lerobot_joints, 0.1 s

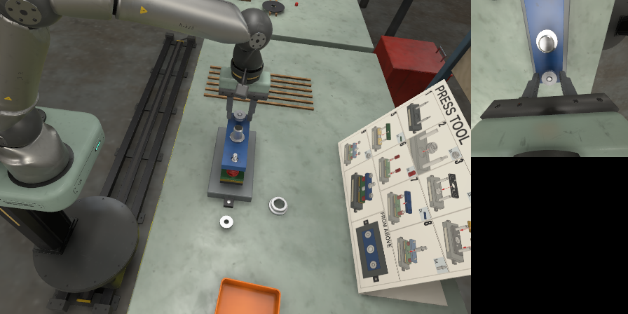R joints 10 25 27 85 -12 72 107, 570 93 127, 0 0 -100, -100 -3 0, 41. Torso joints 405. Base. Camera 558 -449 649, 2 61 -79, 99 9 9
{"j1.pos": 9.6, "j2.pos": 25.3, "j3.pos": 27.3, "j4.pos": 85.2, "j5.pos": -11.9, "j6.pos": 72.5, "j7.pos": 107.4, "grip.pos": 37, "t1.pos": 404.5, "forward.pos": 0.0, "left.pos": 0.0, "turn_left.pos": 0.0}

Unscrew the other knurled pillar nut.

{"j1.pos": 6.3, "j2.pos": 24.6, "j3.pos": 22.6, "j4.pos": 85.1, "j5.pos": -9.6, "j6.pos": 72.3, "j7.pos": 135.2, "grip.pos": 37, "t1.pos": 404.6, "forward.pos": 0.0, "left.pos": 0.2, "turn_left.pos": 0.0}
